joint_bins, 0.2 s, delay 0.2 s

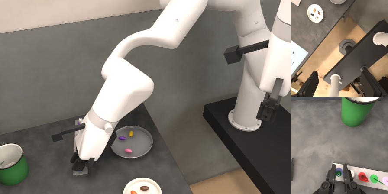R joints -20 27 32 107 -46 25 44, 706 -227 43, 50 -2 -86, -3 -100 0, 18. L joints 50 -4 4 90 0 94 6, 319 -28 301, 0 0 -100, -74 -67 0, 89. Camera 708 296 678, -27 -72 -64, -94 35 0

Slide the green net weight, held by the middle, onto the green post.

129 129 127 127 127 128 129 51 128 128 128 128 128 128 128 255
